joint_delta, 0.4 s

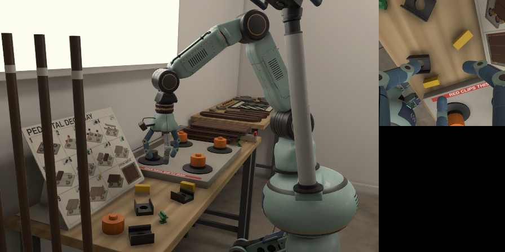R joints -39 13 106 -9 52 98, 345 279 141, 0 0 -100, 60 -80 0, 72, tips 0 -44 147, 38 22 146, -38 22 146. Torso joints 140. Base. Camera -111 1304 499, 33 -92 -22, -94 -35 5

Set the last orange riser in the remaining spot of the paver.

R415635317496555221501t500500500i500500500m500500500 B500500500
